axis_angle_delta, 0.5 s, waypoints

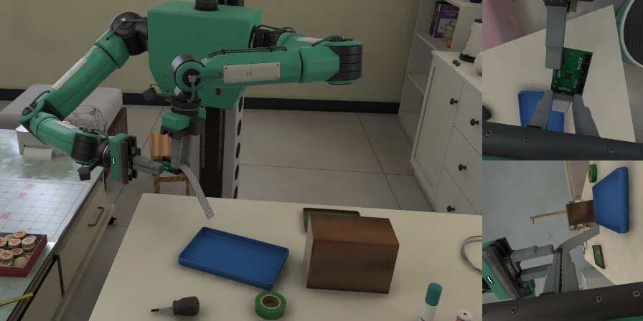R 635 64 154, 21 98 -1, 1 -1 -100, 1. L 627 118 181, 7 -6 -100, -96 28 -9, 29. Camera 1651 480 717, -88 -19 -44, -23 97 5

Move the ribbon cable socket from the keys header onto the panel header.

right position: -0.2 0.2 0.4; rotation: 0.94 -0.09 0.33 1.1; gripper: 0.0
left position: 0.4 0.1 -1.0; rotation: 0.20 0.98 -0.02 6.8; gripper: 0.0
